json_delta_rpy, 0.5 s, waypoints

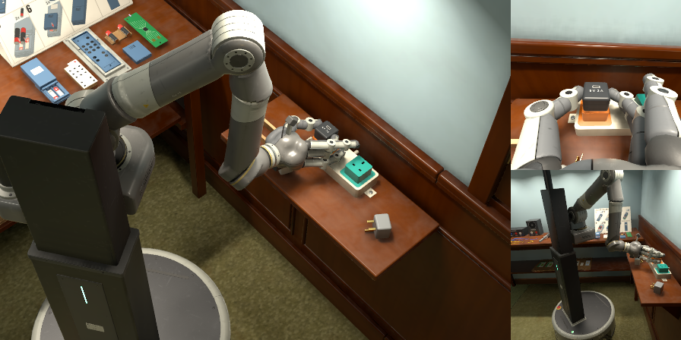R 351 -476 92, 76 -61 -25, -62 -78 0, 38, tips 0 -32 175, 30 91 180, 0 30 178, -30 59 184. Base. Camera -958 -581 1652, 59 13 -80, 22 -98 1

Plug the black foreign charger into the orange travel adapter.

{"arm": {"position": {"x": 0.0, "y": -0.1, "z": 2.7}, "rotation": {"roll": 0.3, "pitch": 0.7, "yaw": 0.0}, "grip": 0.15, "thumb": {"thumb_x": 0.0, "thumb_y": 14.0, "thumb_z": -8.5}, "index": {"index_x": 0.0, "index_y": 4.7, "index_z": -2.3}, "middle": {"middle_x": 0.0, "middle_y": -32.0, "middle_z": -18.4}, "ring": {"ring_x": 0.0, "ring_y": -2.2, "ring_z": -1.0}}}
